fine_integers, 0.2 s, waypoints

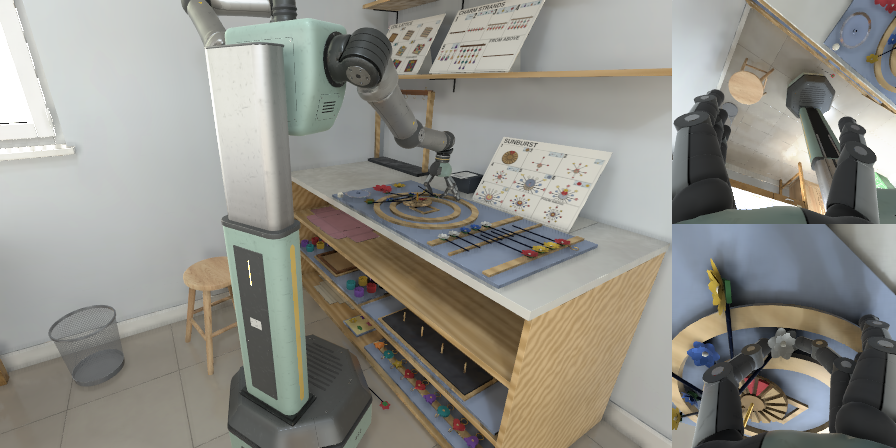R 696 -264 832, -1 5 -100, 17 -98 -6, 26, tips 0 -23 144, 23 87 140, 0 21 145, -23 92 138. L 410 331 1265, 0 0 -100, 0 -100 0, 126, tips 0 76 145, 23 -74 147, 0 -74 147, -23 -74 147. Base. Camera -782 -695 1308, 77 50 -38, 54 -84 -2
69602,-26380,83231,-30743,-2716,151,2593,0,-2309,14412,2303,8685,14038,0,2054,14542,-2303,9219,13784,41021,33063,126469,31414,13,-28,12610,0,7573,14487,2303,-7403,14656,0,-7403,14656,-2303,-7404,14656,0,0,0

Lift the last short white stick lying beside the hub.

69605,-26450,83090,-30539,-4596,210,1018,0,-1962,14323,2303,8486,14174,0,1682,14412,-2303,9267,13773,41031,33058,126465,31426,13,-41,12610,0,7574,14486,2303,-7403,14656,0,-7403,14656,-2303,-7404,14656,3,-1,2
